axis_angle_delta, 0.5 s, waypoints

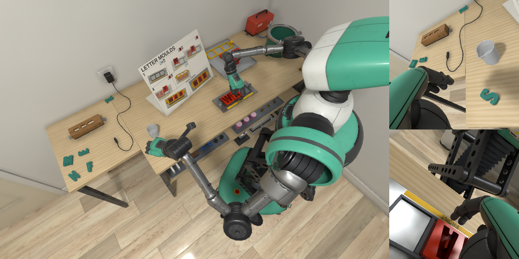R 368 -223 842, 0 0 -100, -91 41 0, 73, tips 15 3 124, 24 90 125, 6 92 125, -10 40 66, -22 39 59. L 469 332 971, 0 0 -100, -100 0 0, 96, tips 15 12 123, 21 -106 124, 4 -106 125, -13 -107 122, -28 -104 102. Base. Camera 199 521 1713, 25 -41 -88, -86 -51 -1

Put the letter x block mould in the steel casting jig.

right position: 2.6 -3.5 3.8; rotation: 0.00 0.00 -1.00 32.7; gripper: 6.9; thumb: 0.0 0.1 0.0; index: 0.0 -0.2 0.0; middle: 0.0 -0.2 0.0; ring: 0.0 0.0 0.0; little: 0.0 0.0 0.0
left position: 0.0 0.0 0.0; rotation: -0.95 0.16 0.28 0.2
base: 0.0 0.0 0.0
